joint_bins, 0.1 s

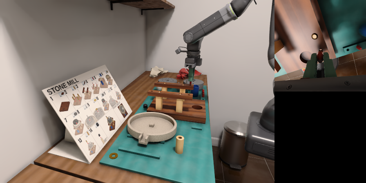R joints 2 25 97 0 58 -1, 472 -77 979, 0 0 -100, -1 -100 0, 13. Torso joints 446. Camera 206 862 1258, 52 -78 -35, -84 -55 -2

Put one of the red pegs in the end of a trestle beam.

128 129 129 128 126 128 1 128
